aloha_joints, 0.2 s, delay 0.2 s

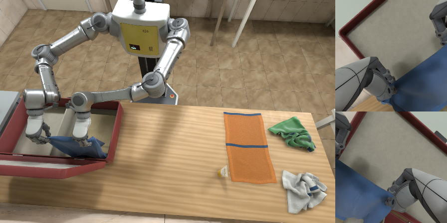R joints 50 64 -44 98 45 -55 44, 781 -370 266, 25 2 -97, 97 7 25, 3, tips 16 35 134, 25 53 136, 8 55 137, -11 51 132. L joints 88 8 -80 70 36 -80 92, 764 -171 267, 25 2 -97, -97 -8 -25, 2, tips 16 -35 134, 25 -52 135, 7 -53 136, -11 -52 132. Torso joints 742. Base. Camera 952 278 1117, -45 -6 -89, -15 99 1
[1.536, 0.141, -1.391, 1.222, 0.621, -1.395, 1.603, 0.02, 0.016, -0.035, 0.134, 0.025, -0.052, 0.135, 0.007, -0.053, 0.136, -0.011, -0.052, 0.132, 0.867, 1.108, -0.761, 1.707, 0.791, -0.959, 0.766, 0.03, 0.016, 0.035, 0.134, 0.025, 0.053, 0.136, 0.008, 0.055, 0.137, -0.011, 0.051, 0.132, 0.742, 0.000, 0.000, 0.000]

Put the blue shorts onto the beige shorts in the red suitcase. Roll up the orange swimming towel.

[1.463, 0.148, -1.452, 1.318, 0.482, -1.431, 1.716, 0.00, 0.022, -0.079, 0.112, 0.018, -0.029, 0.122, 0.005, -0.038, 0.128, -0.011, -0.052, 0.131, 0.719, 1.114, -0.737, 1.783, 0.609, -0.859, 0.865, 0.00, 0.022, 0.080, 0.111, 0.018, 0.029, 0.122, 0.005, 0.038, 0.128, -0.011, 0.051, 0.132, 0.743, 0.000, 0.000, 0.000]
